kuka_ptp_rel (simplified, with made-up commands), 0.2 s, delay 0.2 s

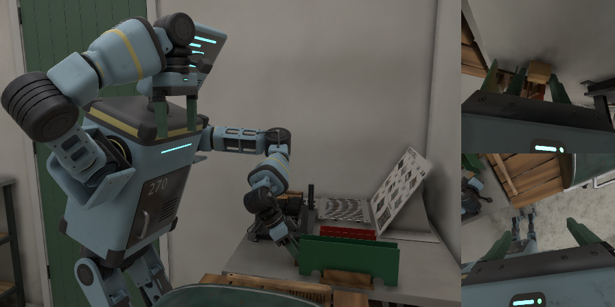R joints 158 54 -88 110 -48 115 -114, 325 -266 442, 0 0 -100, 0 -100 0, 110. L joints 110 15 -114 104 49 -80 -62, 520 69 28, 55 17 -82, -30 95 0, 47. Torso joints 454. Base. Camera 772 -968 532, -41 90 -18, 91 41 -2

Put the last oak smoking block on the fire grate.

L: GRIP(44.3)
